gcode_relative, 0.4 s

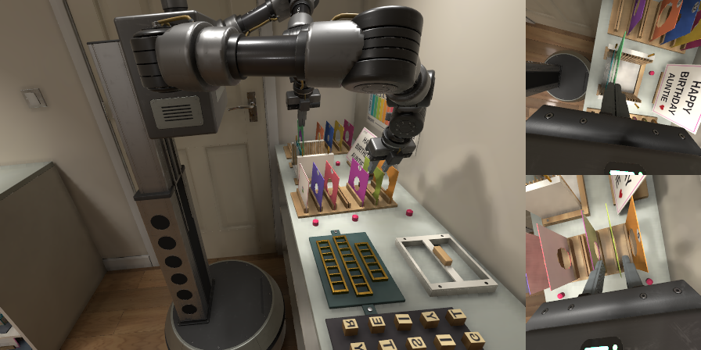R 586 -121 134, -2 48 -88, 100 3 0, 32. L 397 121 222, 0 33 -95, 100 0 0, 0. Base. Camera 235 -813 515, 0 88 -47, 100 -4 -8

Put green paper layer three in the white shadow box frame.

T1 G91 G1 X0.1 Y0.2 Z-0.9 A-0.2 B-0.2 C0.0 S1.9
T2 G91 G1 X-0.1 Y-10.2 Z-40.3 A4.7 B0.0 C0.0 S0.0
